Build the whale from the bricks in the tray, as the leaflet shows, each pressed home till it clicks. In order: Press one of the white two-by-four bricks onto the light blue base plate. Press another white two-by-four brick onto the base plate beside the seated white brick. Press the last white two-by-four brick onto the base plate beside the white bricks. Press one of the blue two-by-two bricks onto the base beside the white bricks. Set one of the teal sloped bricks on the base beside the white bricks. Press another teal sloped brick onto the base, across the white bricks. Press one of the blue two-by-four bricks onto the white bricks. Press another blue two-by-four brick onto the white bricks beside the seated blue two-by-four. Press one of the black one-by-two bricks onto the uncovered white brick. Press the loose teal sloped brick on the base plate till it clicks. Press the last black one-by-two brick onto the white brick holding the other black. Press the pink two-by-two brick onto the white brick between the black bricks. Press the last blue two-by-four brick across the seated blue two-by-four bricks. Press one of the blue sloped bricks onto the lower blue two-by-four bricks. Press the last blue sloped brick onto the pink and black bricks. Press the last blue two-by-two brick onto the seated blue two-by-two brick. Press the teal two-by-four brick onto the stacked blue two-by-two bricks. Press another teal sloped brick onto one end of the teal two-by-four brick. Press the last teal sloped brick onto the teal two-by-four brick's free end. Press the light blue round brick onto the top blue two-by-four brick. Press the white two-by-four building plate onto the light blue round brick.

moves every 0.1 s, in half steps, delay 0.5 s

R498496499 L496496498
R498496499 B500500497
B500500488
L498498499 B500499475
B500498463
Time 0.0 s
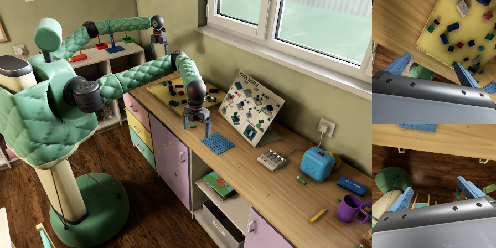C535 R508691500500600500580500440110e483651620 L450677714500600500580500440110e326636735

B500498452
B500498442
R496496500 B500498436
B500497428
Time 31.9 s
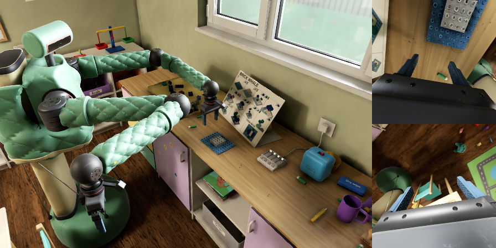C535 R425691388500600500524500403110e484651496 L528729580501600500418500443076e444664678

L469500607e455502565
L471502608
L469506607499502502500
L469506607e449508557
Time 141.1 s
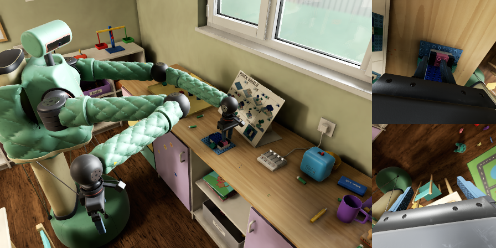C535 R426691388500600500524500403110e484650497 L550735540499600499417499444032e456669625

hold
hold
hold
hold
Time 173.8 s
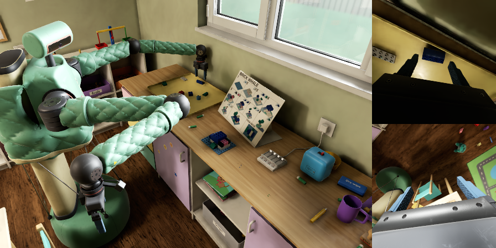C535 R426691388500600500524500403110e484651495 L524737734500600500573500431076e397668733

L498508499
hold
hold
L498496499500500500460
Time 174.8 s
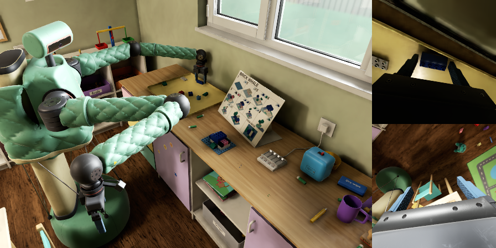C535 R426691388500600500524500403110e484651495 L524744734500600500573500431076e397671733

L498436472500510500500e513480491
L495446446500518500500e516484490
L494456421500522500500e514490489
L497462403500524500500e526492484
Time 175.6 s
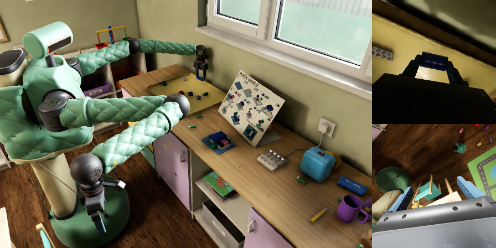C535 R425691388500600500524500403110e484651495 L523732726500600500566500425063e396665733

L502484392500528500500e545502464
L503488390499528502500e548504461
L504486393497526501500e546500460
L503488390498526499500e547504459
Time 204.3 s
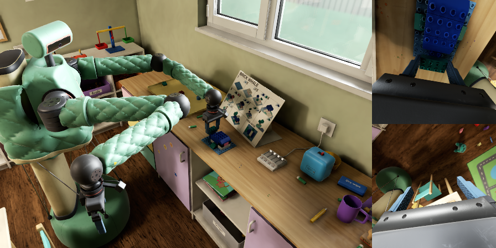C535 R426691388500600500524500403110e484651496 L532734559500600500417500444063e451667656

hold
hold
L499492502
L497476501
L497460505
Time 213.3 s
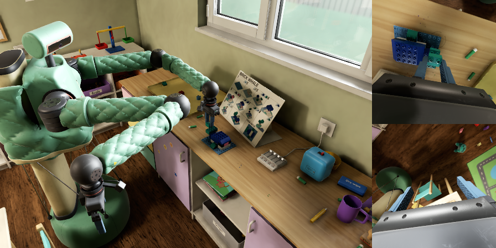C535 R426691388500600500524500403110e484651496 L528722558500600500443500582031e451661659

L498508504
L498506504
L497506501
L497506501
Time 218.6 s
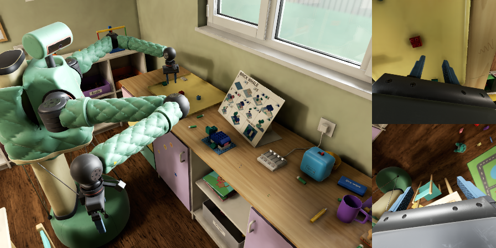C535 R425691388500600500524500403110e484652496 L467724696500600500402500480044e353662753

L468526573500480500500e464504505
L478528549502486501500
L488520523502492501500
hold
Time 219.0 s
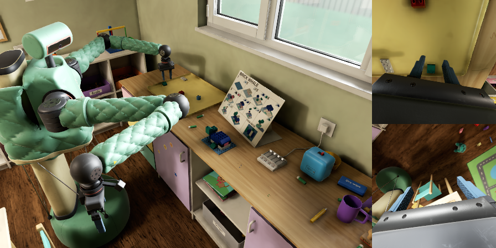C535 R425691388500600500524500403110e484652496 L457728718500600500408500462044e336664756

hold
hold
L498496499
L498498499
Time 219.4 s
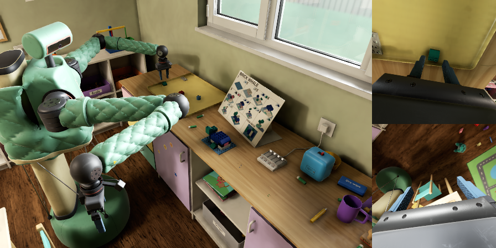C535 R425690388500600500524500403110e484652496 L452734730500600500413500451044e329665756

L499504497
L499510497
L499516497
L497522496
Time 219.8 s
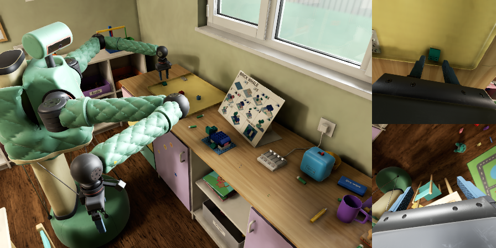C535 R426691388500600500524500403110e484652496 L452734730500600500413500451044e329665756

L497524496
L498524499
L498522499
L499518497
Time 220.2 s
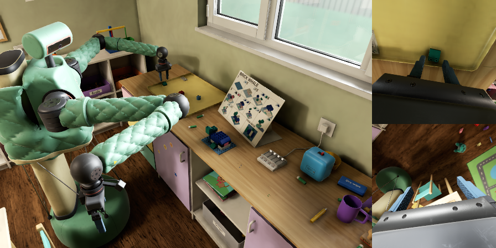C535 R426691388500600500524500403110e484652496 L452737730500600500413500451044e329665756

hold
L499500497
hold
hold
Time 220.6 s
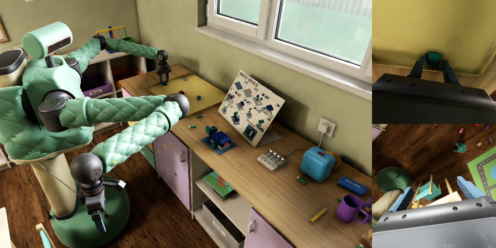C535 R426691388500600500524500403110e484652496 L452743730499600500413500451044e330667756

hold
hold
hold
L499496497
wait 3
L499496497499500497460
L499496497499500497460
L498496499500500500460
L498494499502500501460
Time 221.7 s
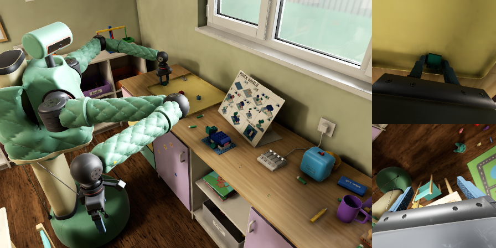C535 R426691388500600500524500403110e484652496 L452744730500600500413500451044e330667756

hold
L499496497500500500500
L499482497
L498456499
L504440487500504500500
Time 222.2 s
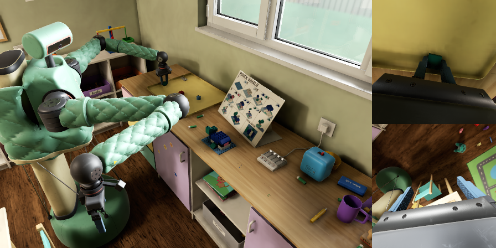C535 R425691388500600500524500403110e484652496 L452744730500600500413500451031e330667756

L512436466500512500500
L527440442500518500500e551486496
L537450420500522500500e569486492
L544460406500524500500e582490487
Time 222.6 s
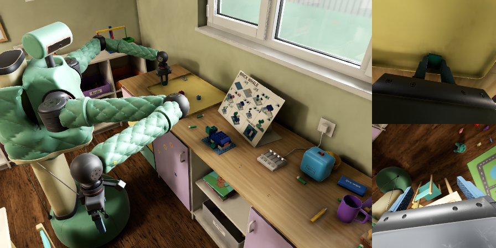C535 R426691388500600500524500403110e484652496 L452742730500600500413500451031e329666756

L544470401500526500500e588492483
L543474403500524500500
L543476403500524500500
L544478401500524500500
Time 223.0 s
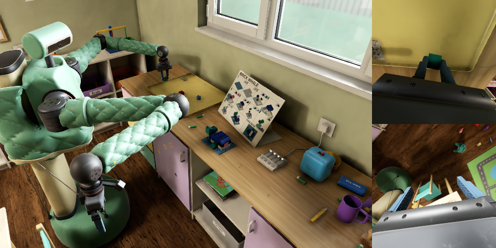C535 R425691388500600500524500403110e484652496 L456730721500600500408500460031e337664756

L545482400500524500500e598494468
L546484398500524500500e597494466
L544484401498524499500e592494463
L544486401498524499500
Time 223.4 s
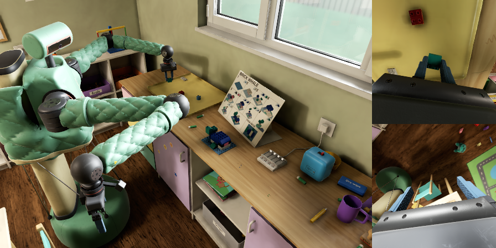C535 R426691388500600500524500403110e484652496 L467724701500600500403500477031e354662753

L546486402500524500500
L547486400500524500500
L543488403501524498500e592498445
L544490401499524497500e589494441
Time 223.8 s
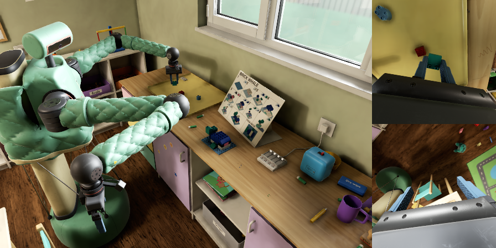C535 R426691388500600500524500403110e484652496 L478720676500600500400500498031e373660746

L544490401498524499500e590496435
L544494401500524500500e587502432
L546490402500524500500
L545492404500524500500
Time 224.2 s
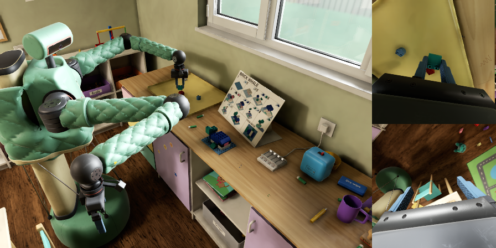C535 R426691388500600500524500403110e484652496 L488718658499600500401499514031e392659736

L544492401499524497500
L543496403499524497500e577506417
L543496403498524499500e575502412
L544496401500524500500e568502411
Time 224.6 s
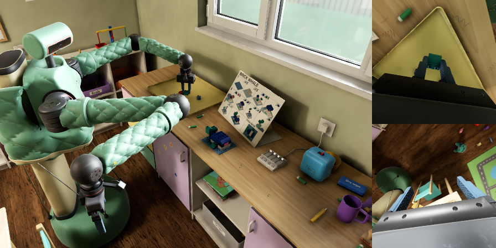C535 R426691388500600500524500403110e484652496 L498717636499600500405499532031e410658723

L543500403501524498500e567508406
L545496404499524497500e563510404
L544498406499522497500e556512405
L542502405498522499500e556514396
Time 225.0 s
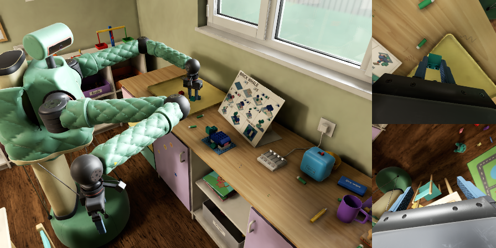C535 R426691388500600500524500403110e484651496 L509716615499600500413499549031e426657706

L544506401500524500500e552516390
L545502404499524497500e548510390
L540510410499524497500
L534514423498520499500
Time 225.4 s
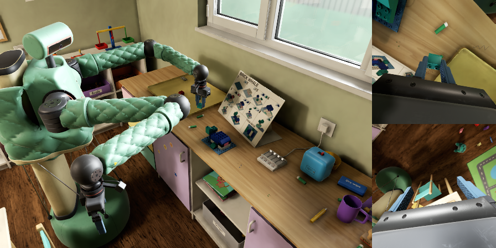C535 R426691388500600500524500403110e484651496 L519716594499600500423499564031e439657688

L524518447501514498500
L512512475501508498500
L502504492
hold
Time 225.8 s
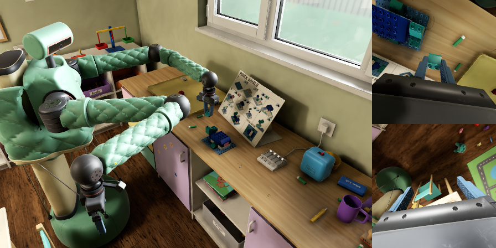C535 R426691388500600500524500403110e484651496 L530718573499600500435500576031e448659666

hold
hold
hold
hold
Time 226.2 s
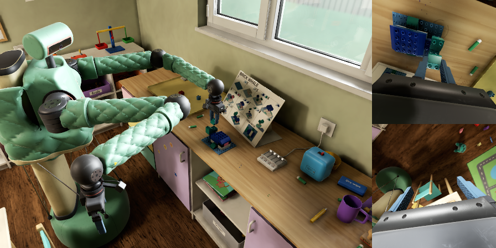C535 R426691388500600500524500403110e484651496 L535722562499600501443499582031e451661658

L497496505
hold
hold
hold
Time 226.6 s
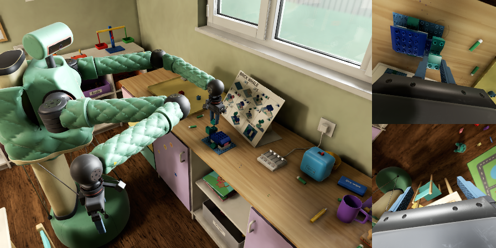C535 R426691388500600500524500403110e484651496 L535722562500600500443499582031e451661657

L497504501
L496512500
L496516500
L496516500498502499500e504514487
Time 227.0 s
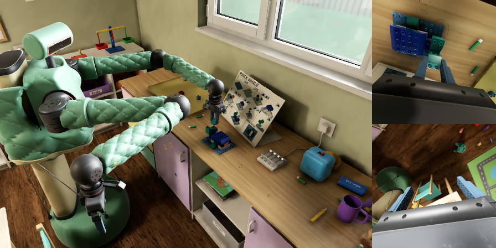C535 R426691388500600500524500403110e484651496 L535722563500600500443499582031e451661658

L496514500
L497510501
L497510501
L497506501
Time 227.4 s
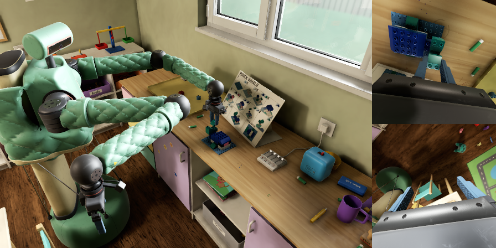C535 R426691388500600500524500403110e484651496 L534724563500600501443499582031e451663658

L497506501
L497506501
L497508501
L497512501
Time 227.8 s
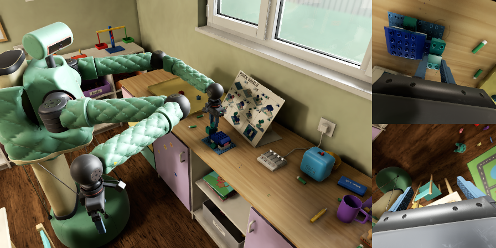C535 R426691388500600500524500403110e484651496 L534728562500600500444500583031e451664658

L497516501
L497514501
L497508501
L497502501
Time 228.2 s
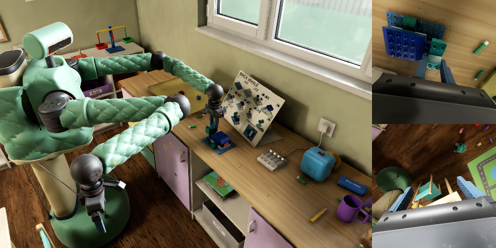C535 R425691388500600500524500403110e484651496 L534729562500600500444500583031e451665658

L497500501
hold
hold
L497506501
L497510501
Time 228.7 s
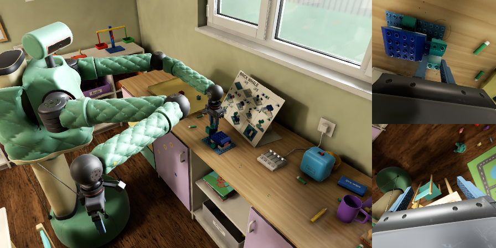C535 R426691388500600500524500403110e484651496 L534729562500600500444500583031e451666658

L497514501
L497518501
hold
hold
L497510501
